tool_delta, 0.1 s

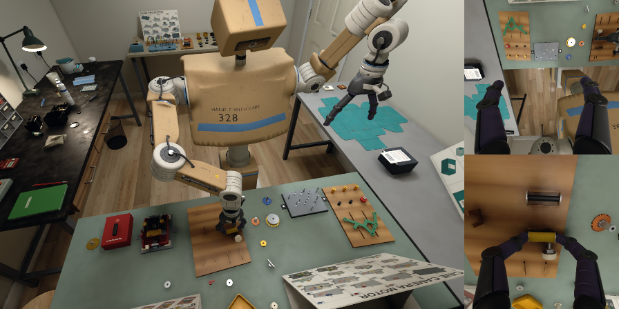R -9 854 413, 0 100 0, 97 0 26, 42, tips 0 -29 146, 0 29 146. L 361 410 557, 0 100 0, -98 0 -20, 126, tips 0 75 146, 0 -74 147. Base. Camera 888, -1 71 70, 100 1 0

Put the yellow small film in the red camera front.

R500500486500500500485t500513497i500480494 L500500500 B500500500
